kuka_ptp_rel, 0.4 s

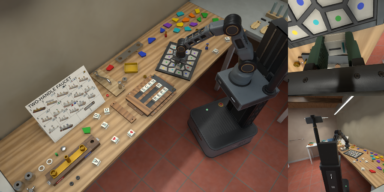R joints 35 26 109 0 46 107, 415 -251 97, 0 0 -100, -61 79 0, 33. Torso joints 516. Base. Camera 1080 772 1419, -20 -54 -82, -93 37 -1

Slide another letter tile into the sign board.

PTP_REL {A1 -9.62, A2 11.32, A3 -17.98, A4 -0.20, A5 6.68, A6 17.55}
GRIP(21.9)
